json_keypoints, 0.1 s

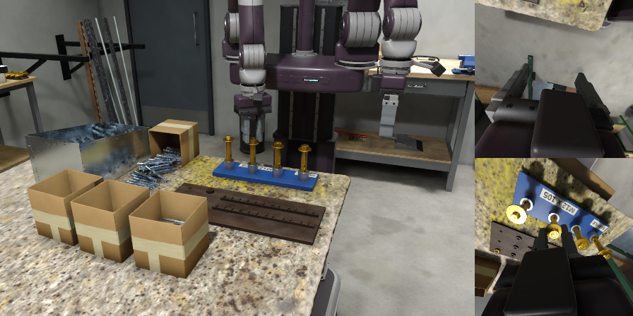R 345 -46 125, 1 0 -100, -63 77 0, 29. L 388 305 215, 0 0 -100, -100 0 0, 94. Base. Camera 1328 311 509, -85 -35 -39, -37 93 -2
{"right": {"points": [343.7, -46.4, 245.2, 360.4, -65.1, 125.3, 329.0, -26.8, 125.2]}, "left": {"points": [388.1, 305.0, 334.6, 331.5, 304.6, 214.4, 445.3, 305.1, 214.8]}, "base": [0.0, 0.0, 0.000]}

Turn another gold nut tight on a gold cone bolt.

{"right": {"points": [343.2, -46.0, 245.3, 359.9, -64.8, 125.4, 328.5, -26.7, 125.2]}, "left": {"points": [387.9, 305.3, 334.5, 331.4, 304.8, 214.4, 445.2, 305.4, 214.7]}}
